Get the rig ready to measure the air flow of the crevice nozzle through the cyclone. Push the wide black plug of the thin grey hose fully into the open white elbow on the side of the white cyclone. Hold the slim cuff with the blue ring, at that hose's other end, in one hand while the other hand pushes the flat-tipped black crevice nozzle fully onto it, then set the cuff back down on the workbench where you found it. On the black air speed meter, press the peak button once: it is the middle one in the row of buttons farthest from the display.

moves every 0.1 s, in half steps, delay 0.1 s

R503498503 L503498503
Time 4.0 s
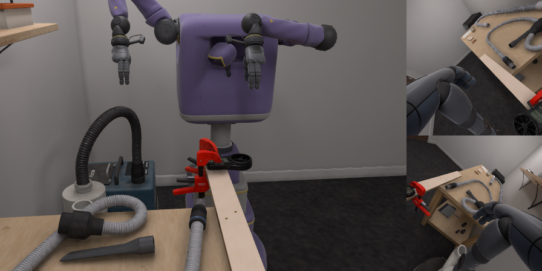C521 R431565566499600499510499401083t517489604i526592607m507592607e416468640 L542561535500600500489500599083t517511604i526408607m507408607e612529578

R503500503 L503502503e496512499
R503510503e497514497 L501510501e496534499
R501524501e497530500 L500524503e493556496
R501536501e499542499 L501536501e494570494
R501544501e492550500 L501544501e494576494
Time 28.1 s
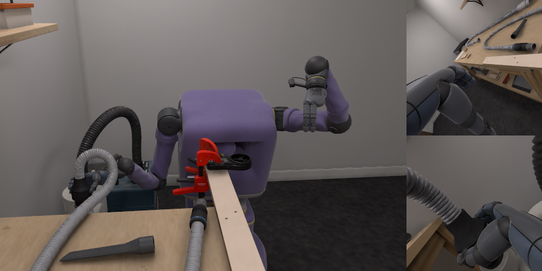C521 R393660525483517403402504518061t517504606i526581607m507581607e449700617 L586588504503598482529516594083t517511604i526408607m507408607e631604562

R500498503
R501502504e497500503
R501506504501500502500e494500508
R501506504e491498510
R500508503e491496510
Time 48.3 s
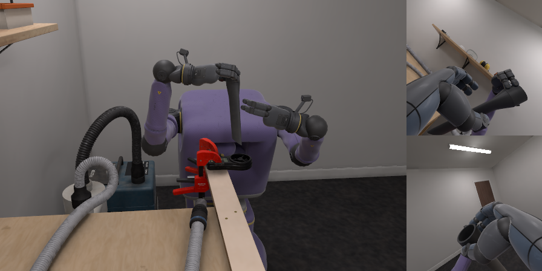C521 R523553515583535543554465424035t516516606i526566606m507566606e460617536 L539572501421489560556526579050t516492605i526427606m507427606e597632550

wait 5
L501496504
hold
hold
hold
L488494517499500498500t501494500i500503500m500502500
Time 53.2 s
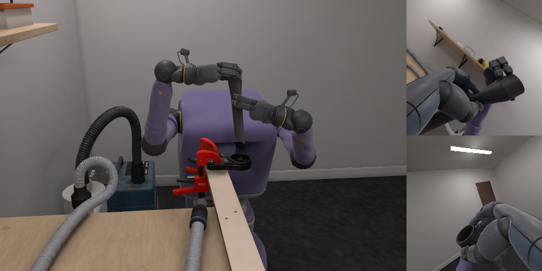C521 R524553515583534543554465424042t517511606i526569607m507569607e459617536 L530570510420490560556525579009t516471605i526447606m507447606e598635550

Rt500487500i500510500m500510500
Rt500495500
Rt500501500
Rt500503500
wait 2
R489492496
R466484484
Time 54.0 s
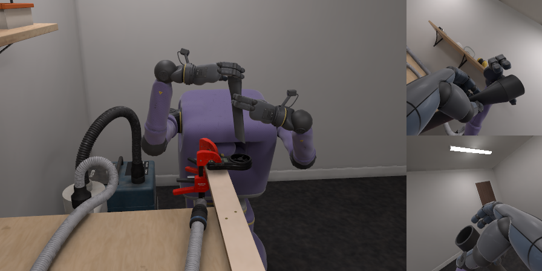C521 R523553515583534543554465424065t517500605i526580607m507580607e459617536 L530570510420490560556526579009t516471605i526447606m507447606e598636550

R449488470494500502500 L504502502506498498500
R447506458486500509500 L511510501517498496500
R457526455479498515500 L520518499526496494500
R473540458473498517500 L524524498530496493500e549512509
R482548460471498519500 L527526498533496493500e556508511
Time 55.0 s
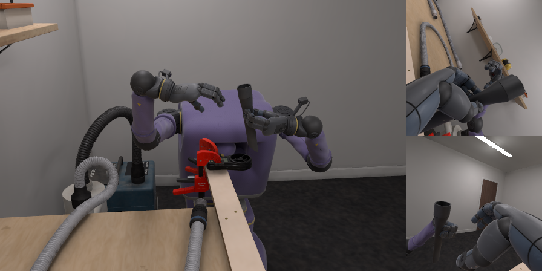C521 R506571493569568525567453443065t517500605i526580607m507580607e453612538 L540581507415474545551480584009t516471605i526447606m507447606e615641554

R485552460471498519500 L524524498533496493500
R486554462471498519500 L524524498533496493500
R485554463471498519500 L526524500533496493500
R485552463470498520500 L526524500535498492500
R485552463470498520500 L524522498535498492500
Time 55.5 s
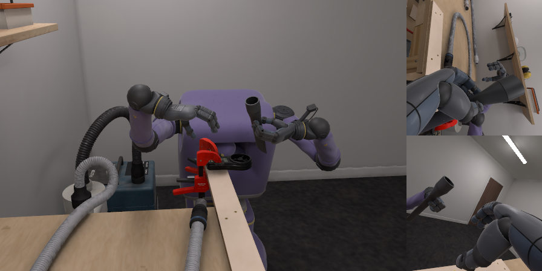C521 R502587481555583505576452457065t517500605i526580607m507580607e452614537 L547588506411467532545451574009t516471605i526447606m507447606e625641558

R485552463471498519500 L523522499532496492500
R486554465471498519500 L517524502532496492500
R489554468470498517500 L511526504532494492500
R490554469470498517500 L504528507532494492500
R494556471470498517500 L493530511532494489500
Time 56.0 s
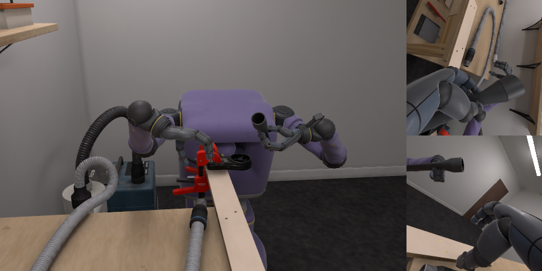C521 R497603469540590481585456472065t517500605i526580607m507580607e450619537 L552596505408466517538426556009t516471605i526447606m507447606e632640561

R495554473469496516500 L486530512532494489500
R497554474469496516500 L479532515532494489500
R496552477472496513500 L479532515529494489500
R498548478475496513500 L479528515527496488500e503486500
R499540483476498512500 L480524514524496491500
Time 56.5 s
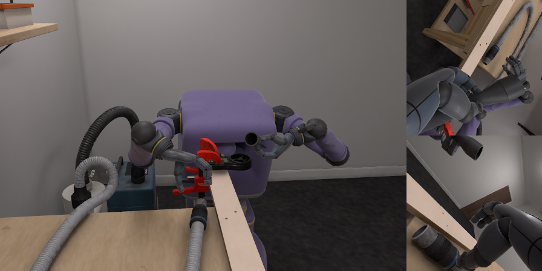C521 R496619461528586457592463486065t517500605i526580607m507580607e448629538 L547605507404473502527409532009t516471605i526447606m507447606e635638563

R498534486479498509500 L485520513520496493500
R500530487484498508500 L488516510518496493500
R499522490487498506500 L491512508513498494500
R499512496491500505500 L492506506507498496500
R500504500
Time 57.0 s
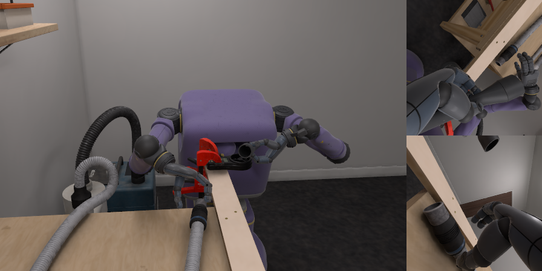C521 R495628456522580444595469493065t517500605i526580607m507580607e447636539 L543611509402479495520404517009t516471605i526447606m507447606e635635563

R501500504500500500500 L500498503
R501498504
hold
hold
R505516491t500501500
R511536478502502499500t500508501i500496500m500498500
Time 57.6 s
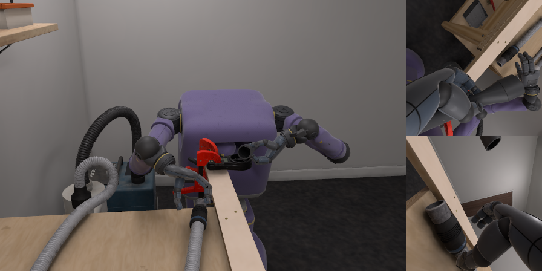C521 R495628456521580443595470493065t517500605i526580607m507580607e447637539 L543611510402479494520403517009t516471605i526447606m507447606e635635562

R512540474t500502500i500498500
R511532478t500510501i500494500m500497500
R508524485501500502500t500498500i500499500m500499500
R505520488
R503510495
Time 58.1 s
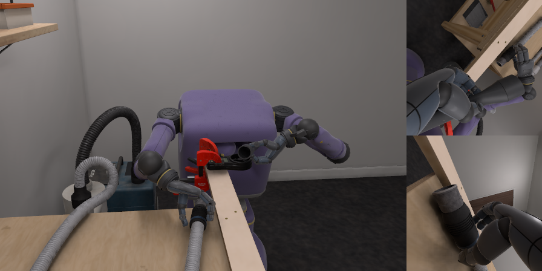C521 R498638449521581444595470492054t517507606i526577607m507577607e452637538 L543611509402479494520403517009t516471605i526447606m507447606e635635562

hold
hold
Lt508462477i500528482m500517491
Rt500503500i500495500m500495500
hold
hold
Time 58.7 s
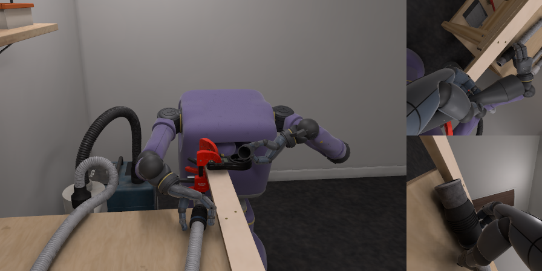C521 R498640448521581445595470492058t517503606i526577607m507577607e453637538 L543611510402479494520403517009t517471605i526447606m507447606e635635563

Rt500503500i500495500m500495500
Rt500503500i500495500m500495500
Rt500503500i500495500m500495500
Rt500503500i500495500m500495500
Rt500503500i500495500m500495500
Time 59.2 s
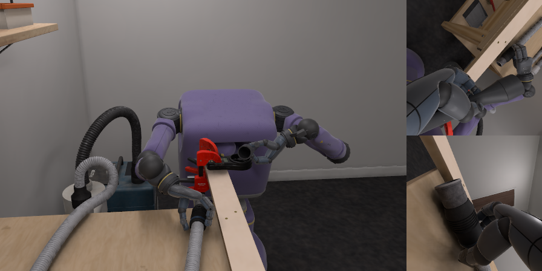C521 R498640448521581445595470492046t517507606i526569607m507569607e453637538 L543611510402479494520403517009t517471605i526447606m507447606e635635563

Rt500504500i500494500m500494500
Rt500499500i500499500m500497500
Rt501516498i500489497m500494498
Rt503534492i500479492m500489496
Rt505546483i500471486m500484494
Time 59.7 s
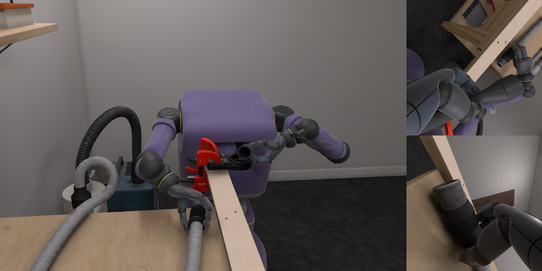C521 R498640448521581445595470492041t516508606i526565607m507565607e453637538 L543611510402479494520403517009t517471605i526447606m507447606e635635563

Rt505544484
Rt506545482i500469485m500481494
Ri500468485
Rt507546481i500467484m500479493
hold
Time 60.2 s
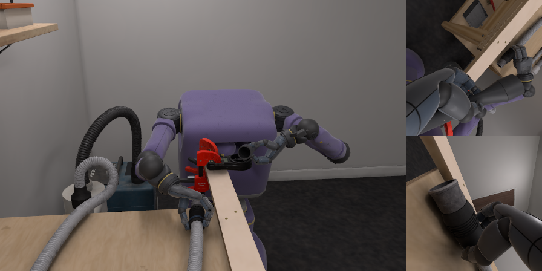C521 R498640448520581445595470492035t514512605i526563606m507563606e453637538 L543611510402479494520403517009t517471605i526447606m507447606e635635563

hold
R500494503t507548480i500466484m500478493
hold
hold
R498496504t508549479i500465482m500477492
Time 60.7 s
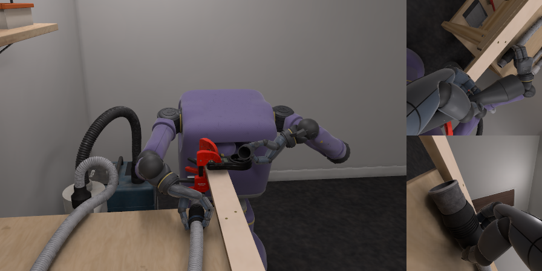C521 R498640448521581445595470492035t514512606i526562607m507562607e454637538 L543611510402479494520403517009t517471605i526447606m507447606e635635563

hold
hold
R501472504499502498500 L497498503503500500500
R507446505499504498500 L490500498504500499500
R519432505502510499500 L474508488512498498500
R531436503504514499500 L460516476520496496500
